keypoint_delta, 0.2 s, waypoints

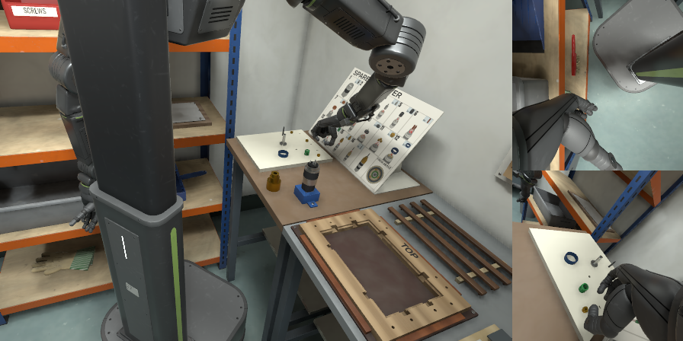R 270 502 962, -3 100 -1, -71 -1 70, 11, tips 14 22 91, 15 56 91, 5 36 63, -9 34 55, -18 33 50. L -480 750 745, -36 58 -73, -12 -81 -58, 81, tips 13 10 103, 18 -89 104, 3 -90 105, -11 -90 102, -24 -88 86. Base. Camera 1375, 5 55 83, 100 -9 0

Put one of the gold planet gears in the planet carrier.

R502545515504500494510501510t501500499i500500500m500500500r500500500l500501499 L500500499500501500500500500t500500500i500500500m500500500l500500500 B500500500
